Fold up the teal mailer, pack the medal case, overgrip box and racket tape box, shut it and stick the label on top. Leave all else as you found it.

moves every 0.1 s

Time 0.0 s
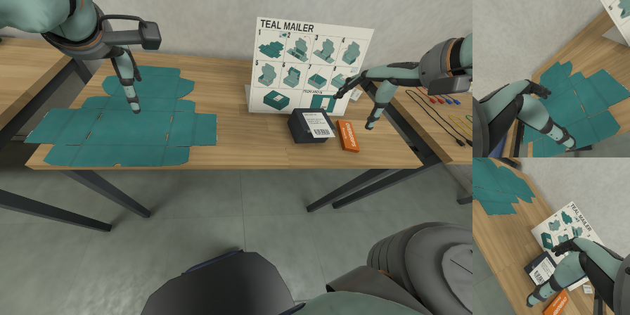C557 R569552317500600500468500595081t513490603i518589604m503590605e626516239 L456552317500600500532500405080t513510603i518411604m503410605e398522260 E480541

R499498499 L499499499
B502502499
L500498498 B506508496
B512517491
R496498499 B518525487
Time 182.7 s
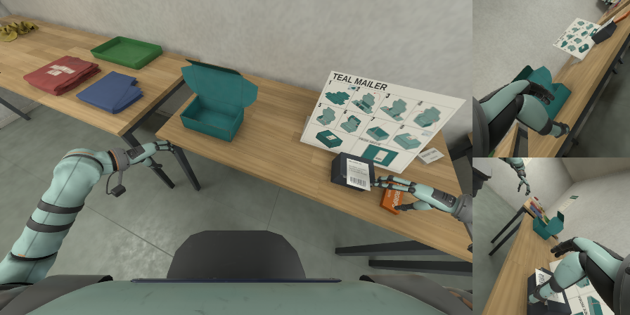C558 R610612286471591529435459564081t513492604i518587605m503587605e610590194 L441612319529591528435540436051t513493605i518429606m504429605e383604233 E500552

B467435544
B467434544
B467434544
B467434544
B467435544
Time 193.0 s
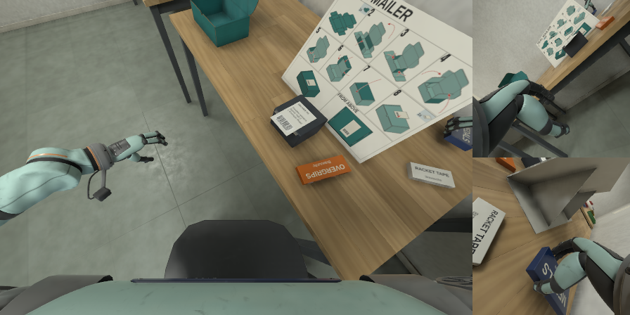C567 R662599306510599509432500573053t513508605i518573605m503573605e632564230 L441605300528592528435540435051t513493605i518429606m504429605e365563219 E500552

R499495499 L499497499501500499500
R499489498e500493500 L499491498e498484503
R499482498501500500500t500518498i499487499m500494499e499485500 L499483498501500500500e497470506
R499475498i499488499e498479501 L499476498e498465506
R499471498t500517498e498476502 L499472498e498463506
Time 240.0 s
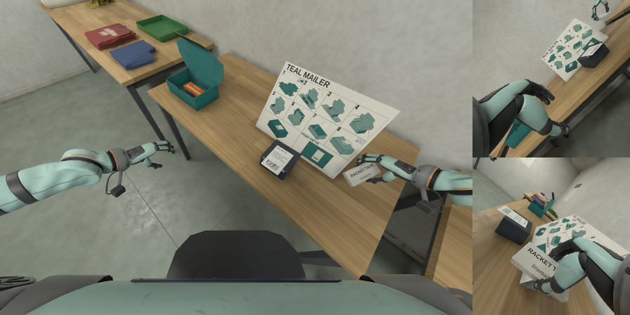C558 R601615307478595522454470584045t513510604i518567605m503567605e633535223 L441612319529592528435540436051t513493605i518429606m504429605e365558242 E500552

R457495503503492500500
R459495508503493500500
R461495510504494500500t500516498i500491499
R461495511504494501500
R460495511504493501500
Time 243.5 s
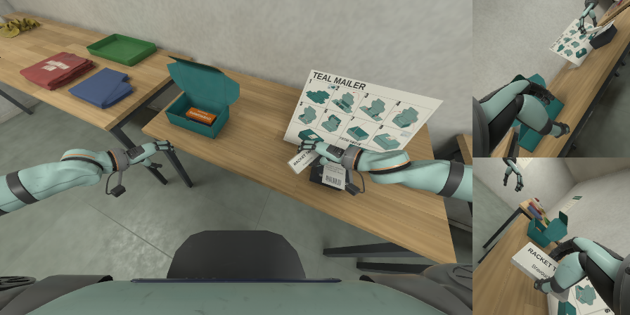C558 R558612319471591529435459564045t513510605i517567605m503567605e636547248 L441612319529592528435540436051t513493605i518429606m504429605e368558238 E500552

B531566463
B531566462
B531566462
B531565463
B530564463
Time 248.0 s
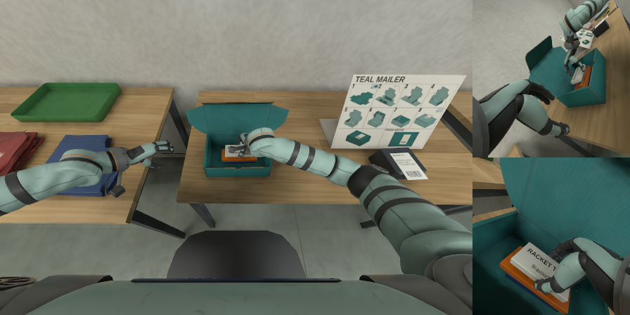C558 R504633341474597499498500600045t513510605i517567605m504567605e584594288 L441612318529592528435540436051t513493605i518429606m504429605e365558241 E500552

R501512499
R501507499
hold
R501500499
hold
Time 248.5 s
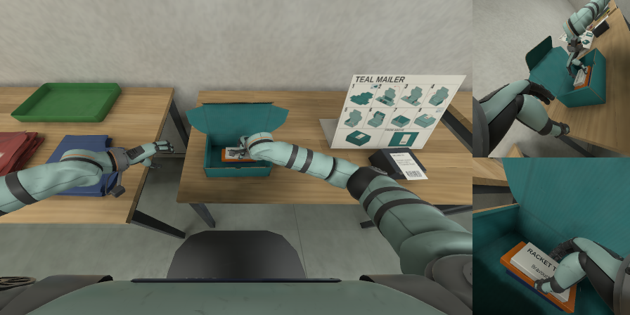C558 R504636341474597499498500600045t513510605i517567605m504567605e584595287 L441612318529592528435540436051t513493605i518429606m504429605e365558241 E500552

hold
hold
hold
R501498499
R502498499
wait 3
Rt500508500i500496500m500497500
Rt501500500i500499500m500499500
Rt500499500i500501500m500501500
Rt500499500i500502500m500502500
Rt500499500i500502500m500503500
Rt500498500i500503500m500503500
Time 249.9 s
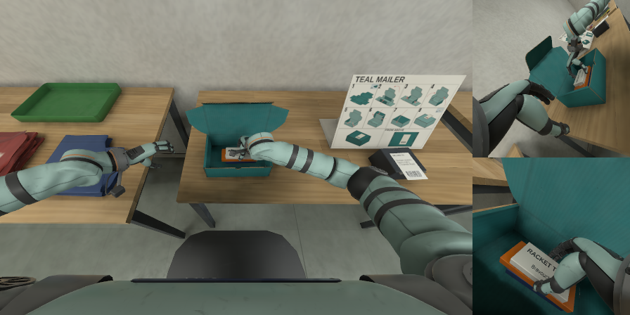C558 R504636341474597499498500600050t513507605i518569605m504569605e584595287 L441612318529592528435540436051t513493605i518429606m504429605e365558241 E500552

Rt500494500i500507500m500506500
Rt500495500i500506500m500506500
hold
hold
R501492499t499500500
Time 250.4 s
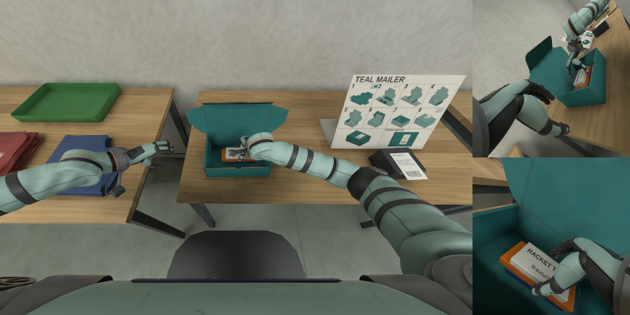C558 R504636341474597499498500600061t513502605i518576605m504576605e584595287 L441612318529591528435540436051t513493605i518429606m504429605e365558241 E500552

R501480499
R501471498503500500500m499500500
R501469496507500500500
R501473493510500501500
R500479492512500501500
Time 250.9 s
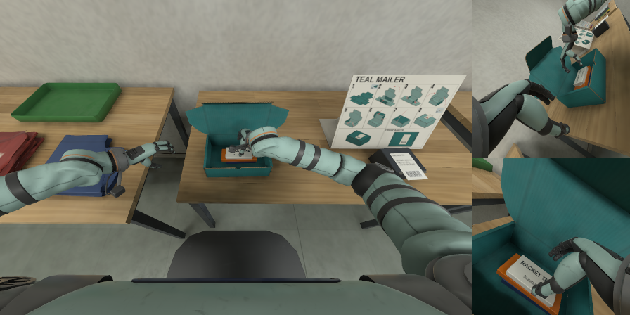C558 R504623340474596509498491600061t512502605i518576605m503576605e587593288 L441612318529591528435540436051t513493605i518429606m504429605e365558241 E500552

R500484492514500500500e504503496
R501486492514500500500
R501489493511500501500
hold
hold
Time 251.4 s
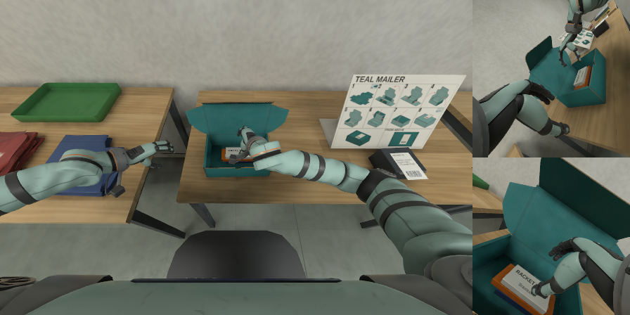C558 R504617337473592528498471596061t512502605i518576605m503576605e588595285 L441612318529591528435540436051t513493605i518429606m504429605e365558241 E500552

hold
hold
hold
L501498502500500501500
L501498510501500503500e502513505
L500498519502499506500e505525508
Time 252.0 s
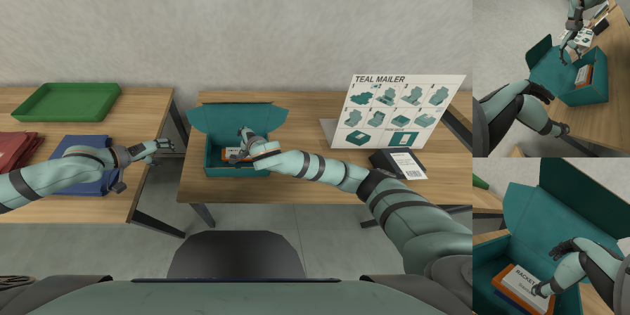C558 R504617337473592528498471596061t512502605i518576605m503576605e588595285 L441612322526592529434539436051t513493605i518429606m504429605e366560242 E500552

R501498499 L500496527502499508500e509534513
L501493532502500509500e515543518
L504492532500503509500e522549523
L507491528498506509500e529549528
L511489522497509508500e535546530
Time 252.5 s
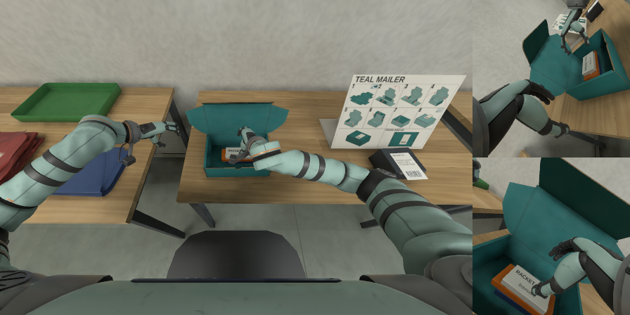C558 R504617337473592528498471596061t512502605i518576605m503576605e588595285 L442609338513595527424527441051t513493605i518429606m504429605e376583253 E500552

L514490515497512506500e538540530
L516491509498514504500e538532527
L515492505499514503500e535524524
L512494502499512502500e529516519
L508496500500508502500e519509512
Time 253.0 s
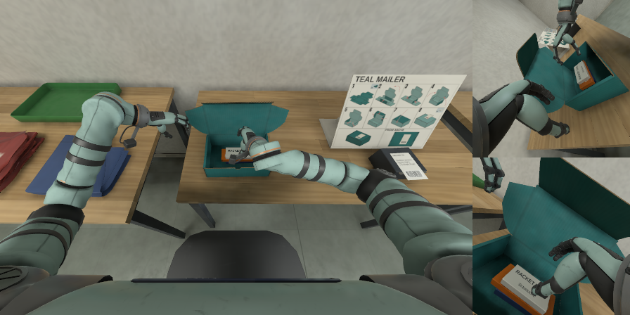C558 R504617337473592528498471596061t512502605i518576605m503576605e588595285 L449606342514597521411521460051t513493605i518429606m504429605e394599266 E500552

L504497500500504501500e509504506
hold
hold
hold
R502499500500500499500
R505500501499499497500e501500500
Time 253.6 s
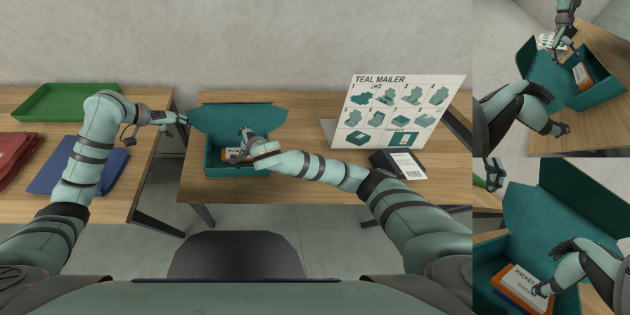C558 R504617337474593527498471596061t512502605i518576605m503576605e588595285 L450605342514597520410521462051t513493605i518429606m504429605e396600267 E500552

R511501503497496493500e503501497
R517503505494493490500e505502495
R523504507492491488500e506502494
R528503507491487486500e508503493
R533501506490482486500e509504491
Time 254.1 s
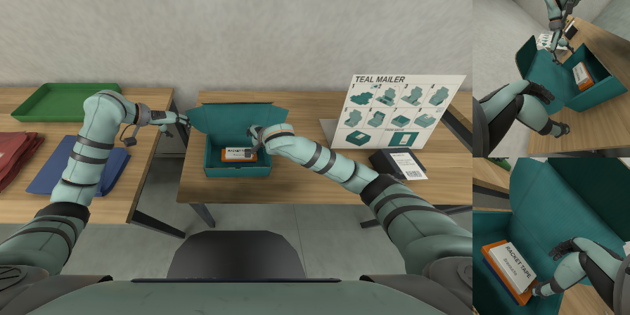C558 R517620340492599511475488596061t512502605i518576605m503576605e591596282 L450606342514597520410521462051t513493605i518429606m504429605e396600267 E500552

R536498505490478488500e510504489
R537494504492475491500e511503488
R537491502495473495500e511503488
R537488502499471499500e512504487
R536484502503471502500e511503487
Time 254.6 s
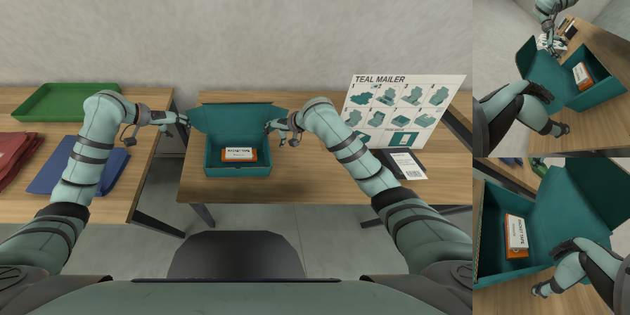C558 R537616342499600501431499572061t512502605i518576605m503576605e598598275 L450606342514597520410521462051t513493605i518429606m504429605e396600267 E500552

R534482501507473503500e510502488
R530482501510477504500e509502489
R527482501511481505500e508501491
R522483501511484505500e506500493
R516488500509489504500e504500495
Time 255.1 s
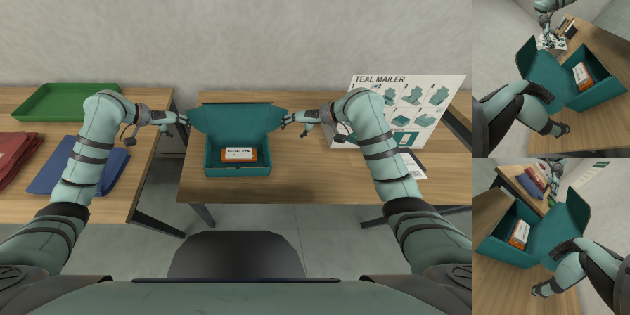C558 R551607344487598518410481539061t512502605i518576605m503576605e603599269 L450605342514597520410521462051t513493605i518429606m504429605e396600267 E500552

R509492500506494502500e502500498
hold
hold
hold
hold
R500498498
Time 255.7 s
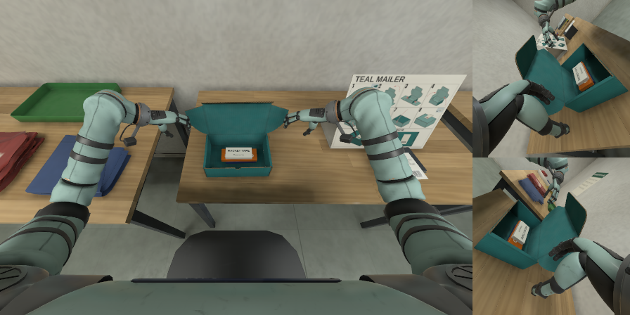C558 R553605344486597520409479536061t512502605i518576605m503576605e604599268 L450605342514597520410521462051t513493605i518429606m504429605e396600267 E500552

hold
hold
R499497504501493501500t500498500i500503500m500503500 L500496504502507499500t500503500i500497500m500497501
R499496509503486502500t500492500i500508500m500508500 L500494509504513499500t500509500i500492500m500492501
R499495512504485502500t500491500i500508500m500509500 L500494512504515498500t500514500i500487500m500487500
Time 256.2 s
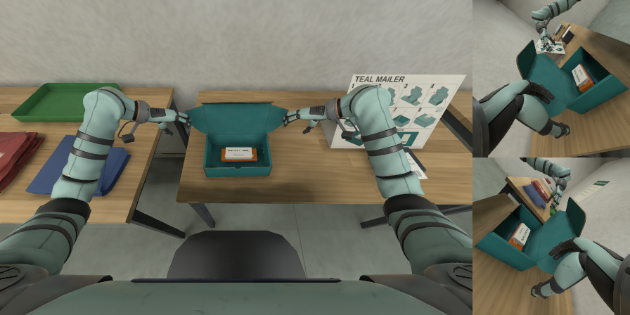C558 R552605346482596521406477525067t512500605i518579606m503579605e603597271 L450604345516596522407522472057t513495605i518426606m504426606e397599270 E500552

R499495512504485502500i500506500 L500495512504515498500
R500494511503485502500 L499494511504515498500
R500494511503485502500 L499494511504515499500
R500494511504485502500 L500494511504515499500m500499500
R499494511504485502500 L500494511504515498500
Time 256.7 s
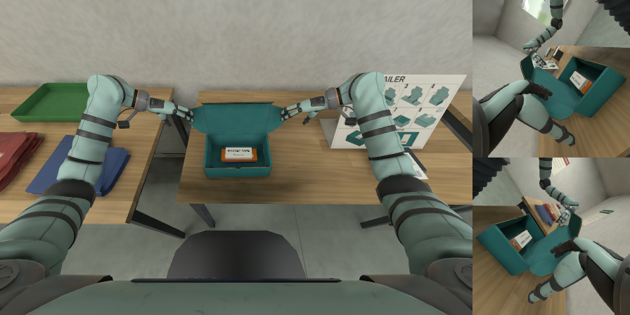C558 R552602353472594520404472495079t512493604i518585605m503585605e599591281 L450602351527594522404527502079t513507604i518415606m504415605e400593279 E500552

R499495511504485502500 L500495511503515498500
R499495511504485501500 L501495511503515498500
R497495511503485502500 L503495511504515498500
R493497510503485502500 L506497510504515498500
R486500508503485503500 L513501508503514498500
